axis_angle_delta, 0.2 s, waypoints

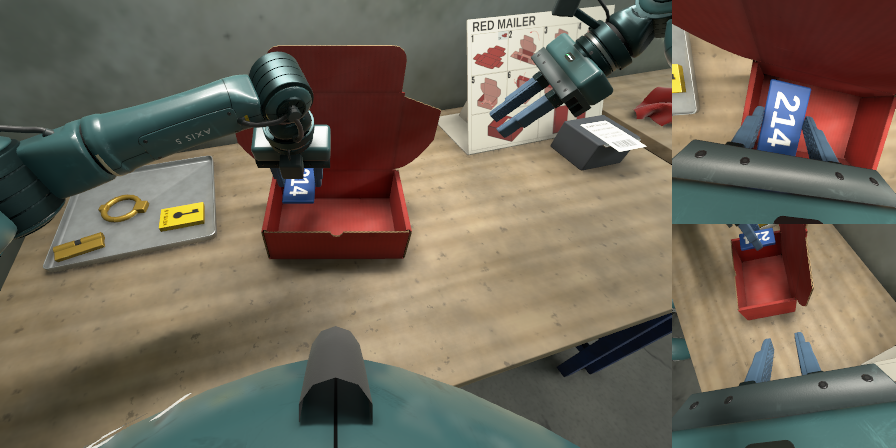R 567 -266 1003, 8 61 -78, 99 0 10, 30. L 544 64 902, 35 0 -94, 0 -100 0, 54. Base. Head 0 48. Camera 108 0 1266, 67 0 -74, 0 -100 0

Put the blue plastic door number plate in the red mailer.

right position: 0.0 0.0 0.0
left position: -0.1 -1.1 -0.1; rotation: -0.69 -0.59 -0.43 0.2; gripper: 5.1
base: 0.0 0.0 0.0
head: 0.6 -0.8
